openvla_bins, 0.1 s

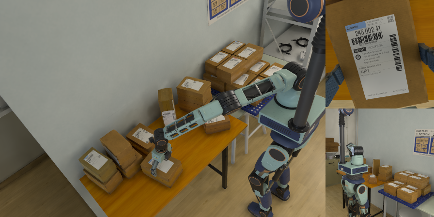R -5 318 1433, 1 65 76, 56 -64 53, 132. Base. Camera 2027, -16 -71 -68

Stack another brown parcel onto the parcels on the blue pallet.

127 123 123 128 128 128 232 128 128 128
